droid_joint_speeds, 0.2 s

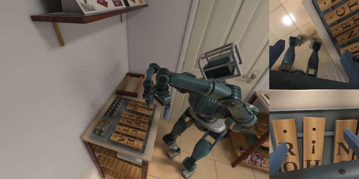R joints 103 74 -98 124 -79 88 85, 355 -283 113, -3 12 -99, 58 81 8, 110. L joints 138 -10 -127 46 -27 99 -136, 480 -34 359, 0 0 -100, 0 -100 0, 110. Torso joints 358. Base. Camera 821 319 854, -38 -70 -60, -87 49 -1

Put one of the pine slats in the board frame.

[0.27, -0.19, -0.33, 0.08, -0.14, -0.04, 0.69, 0.00, 0.00, 0.00, 0.00, -0.01, 0.00, 0.01, 0.00, 0.00, -0.003, 0.000, 0.000, 0.00]
